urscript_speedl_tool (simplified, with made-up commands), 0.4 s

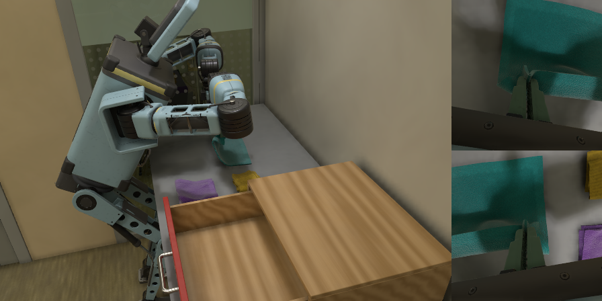R -46 664 1297, 0 100 0, 25 0 -97, 4. L -86 662 1465, 0 100 0, 11 0 -99, 4. Base. Camera 793, -2 50 87, 100 5 0

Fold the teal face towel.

right: speedl(in_tool([-0.008, 0.000, 0.006, 0.00, 0.00, 0.00]), a=5)
right: rq_move(249)
left: speedl(in_tool([-0.008, 0.001, 0.004, 0.00, 0.00, 0.00]), a=5)
left: rq_move(255)
set_base([0.000, 0.000, 0.000])
